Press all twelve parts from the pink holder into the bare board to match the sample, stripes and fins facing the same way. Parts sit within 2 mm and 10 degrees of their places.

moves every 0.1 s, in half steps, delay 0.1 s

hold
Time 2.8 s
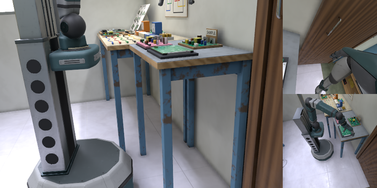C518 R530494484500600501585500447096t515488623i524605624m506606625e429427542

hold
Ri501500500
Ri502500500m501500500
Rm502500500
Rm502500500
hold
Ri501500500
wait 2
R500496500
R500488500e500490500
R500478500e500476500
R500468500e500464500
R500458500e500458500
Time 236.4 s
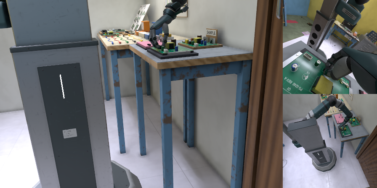C518 R520539540504599485402500479009t515535624i524559625m506559624e488425532

R502526502t503529487
R502526502
hold
hold
R500526500
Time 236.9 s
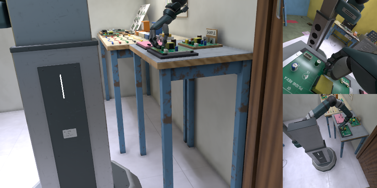C518 R520539540504599485402501479008t516536623i524560625m506559624e488425532

hold
hold
R502512500t502525490i497487496m499487495
R502502500t502522491i497488496m499488495
R502502500t501521492i497489496m500489495
Rt501520492i498489496
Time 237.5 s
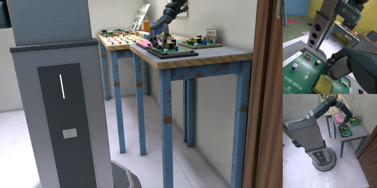C518 R520539540504599485402500479009t516536623i524560625m506560625e488424532

R502504500t501519493m500489495
Ri499490496
Rt502518494i498490497
Rt502518493i498491497
hold
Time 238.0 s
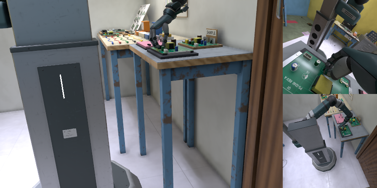C518 R520538540503599485402500479009t516535624i524560625m507560625e488424532

Rm499490496
R500504500t502519492i498490496m499489495
R500500498t502521492i498489496
R498498498m499488494
R498496500
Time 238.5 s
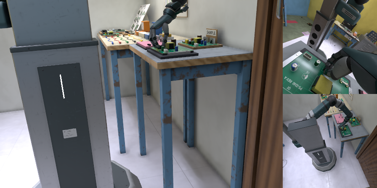C518 R520538540504599485402500479009t516536624i524560625m506560625e488424532

hold
hold
hold
R500504500
R498508500
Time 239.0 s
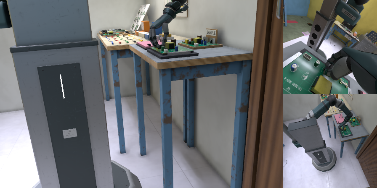C518 R520538540504599485402500479009t516535624i524560625m506559625e488424532

R498510500
R500512500
R500516500
R500520500
R500522500
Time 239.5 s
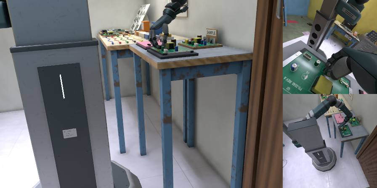C518 R520539540504599485402501479009t516535624i524560625m506559624e488424532

hold
hold
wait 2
R500510500t501520493m500490497
R502502500
R502500500
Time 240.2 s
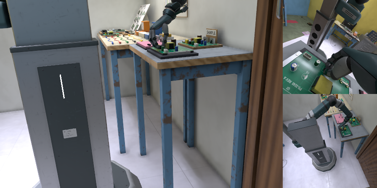C518 R520539540504599485402500479009t516535624i524560625m507559625e488424532

Rt501519493i498491497m499490496
hold
hold
hold
R498500500t502521492i499489497m499489495
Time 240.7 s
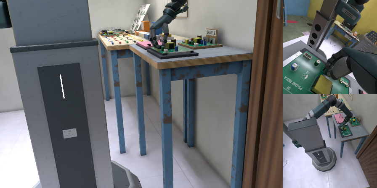C518 R520539540504599485402500479010t516535624i523560625m507559625e488424532

R498496500
R498496498i499489496
R500496498
hold
R502500500
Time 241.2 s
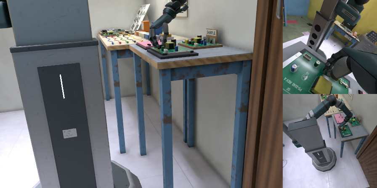C518 R520538540504599485402500479009t516535624i524559625m507559625e488423532

R500504500
R500508500
R500510500
R500512500
R500516500
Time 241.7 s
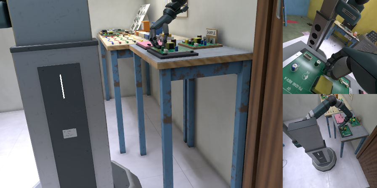C518 R520539540504599485402500479009t516535624i524559625m507559625e488424532

R500520500
R500520500
hold
hold
hold
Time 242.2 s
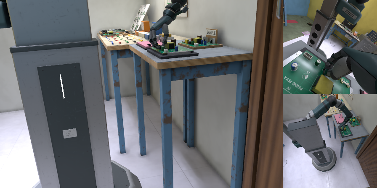C518 R520540540504599485402501479009t516535624i524559625m507559625e488425533

hold
R500520498t502527488i497487495m499487494
R502524498t502528487
R502524500i497486495m498486494
R502522500t502528487
R500524500
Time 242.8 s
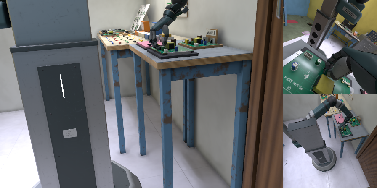C518 R520540540504599485402500479009t516535623i524559625m506559624e489426533

hold
hold
R502524500
R502520500
R502518500
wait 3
R500508502t501515495i499493498m500493497
R498500502t500499500i500499500m500499500
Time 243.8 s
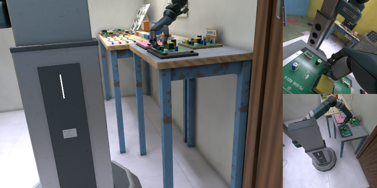C518 R520540540503599485402500479009t516535623i524559625m505559624e489426532

Ri500501500m500501500
R500500500
R500490500
R500478500
R500464500m500499500
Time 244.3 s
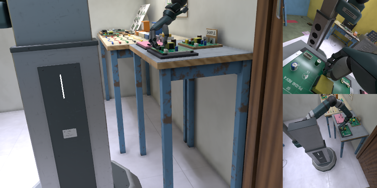C518 R520539540504599485402500479013t516533624i524561625m505561625e488424532

R500458500i500499500
R500460500t499500500i499500500
R500468500t499499500i500501500m501501500
R500482500t499499501
hold
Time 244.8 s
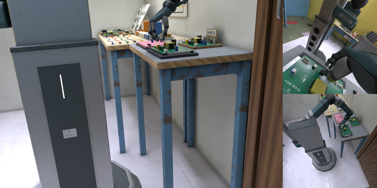C518 R520529540504599485402501479012t515533624i524561625m506560625e485418531

Rt500499501
hold
hold
Rm500501501 B505500500
B514500500
B525500500
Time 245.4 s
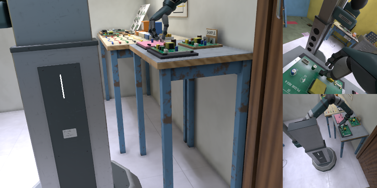C518 R520529541504599485402500479014t515532625i524561625m506561625e484418533

B535500500
B544500500
B553500500
B559500500
B564500500
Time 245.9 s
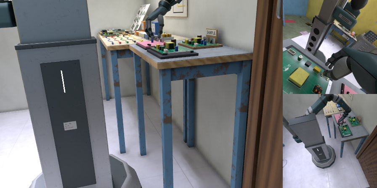C518 R514529562504599485402500479014t515532625i524561625m506562626e479418556

B568500500
B571500499
B572500499
B571500500
B568500500
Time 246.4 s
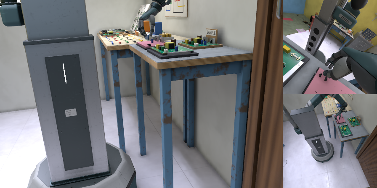C518 R505529601504599485402500479014t515532625i524561625m506562626e470418592

B564500500
B558500500
B551500500
B543500500
B534500500
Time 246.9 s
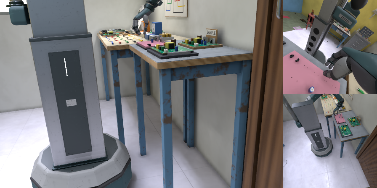C518 R498529627504599485402500479014t515532625i524561625m506562626e463418620

B524500500
B514500500
hold
hold
hold
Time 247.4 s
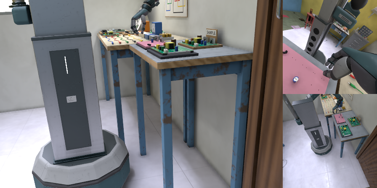C518 R496529635504599485402500479014t515532625i524561625m506562626e461418626

hold
hold
R518500502t500499500i500501501
R538500504502500500500
R560500506i500501500
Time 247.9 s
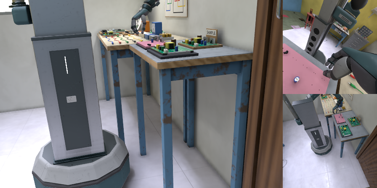C518 R500529636503599486402500479015t515532625i524562626m506562626e463421626

R572500509502502500500
R578500510502502500500
R577502512504500501500
R565510510
R547518508
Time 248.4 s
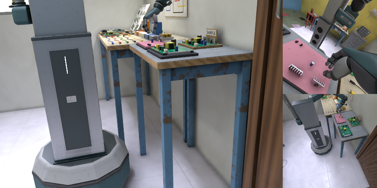C518 R517529638502599488402499480016t515531625i524562625m506562626e471438626

R525524505
R508526502
R500524500
R500520500
R500514502
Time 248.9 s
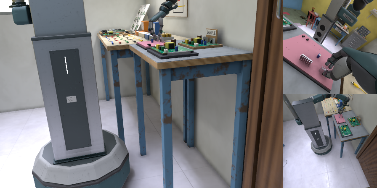C518 R522535639502599488402499480016t515531625i524562625m506562626e473447626

R500508502
hold
hold
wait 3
R500500502t500506500i500495500m500494500
R499500504
